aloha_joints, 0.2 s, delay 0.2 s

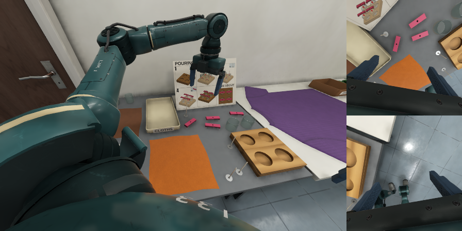R joints 80 41 -71 87 -99 102 -136, 521 -229 112, 0 0 -100, 0 -100 0, 110. L joints 117 50 -104 86 106 -98 37, 498 296 236, 2 0 -100, 3 -100 0, 110. Torso joints 306. Base. Head 46 40. Camera 89 61 463, 53 55 -64, 72 -70 0
[2.050, 0.867, -1.818, 1.506, 1.856, -1.703, 0.653, 1.00, 1.390, 0.714, -1.238, 1.512, -1.722, 1.774, -2.382, 1.00, 0.306, 0.000, 0.000, 0.000, 0.799, 0.700]

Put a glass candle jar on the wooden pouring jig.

[2.092, 1.120, -1.824, 1.708, 1.752, -1.714, 0.741, 0.96, 1.390, 0.714, -1.238, 1.512, -1.723, 1.774, -2.382, 1.00, 0.306, 0.000, 0.000, 0.001, 0.798, 0.700]
